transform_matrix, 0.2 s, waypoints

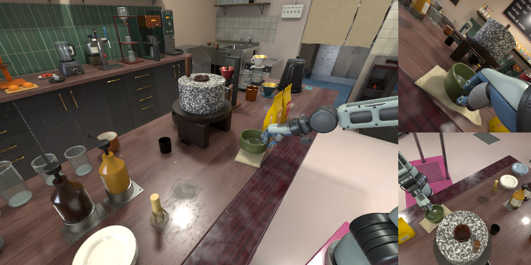R 678 1 963, 24 12 -96, 87 41 26, 0, tips 12 32 104, 20 42 105, 5 45 105, -9 36 47, -18 36 43. Camera 323 547 1406, 71 -45 -54, -54 -84 -1
matrix: -0.428 0.872 0.237 0.678 0.904 0.412 0.117 0.001 0.004 0.264 -0.964 0.963; gripper: 0.000; thumb: 0.012 0.032 0.104; index: 0.020 0.042 0.105; middle: 0.005 0.045 0.105; ring: -0.009 0.036 0.047; little: -0.018 0.036 0.043

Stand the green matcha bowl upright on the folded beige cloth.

matrix: -0.418 0.878 0.233 0.678 0.908 0.405 0.103 0.000 -0.004 0.255 -0.967 0.964; thumb: 0.014 0.041 0.101; index: 0.018 0.037 0.103; middle: 0.005 0.041 0.103; little: -0.018 0.035 0.043
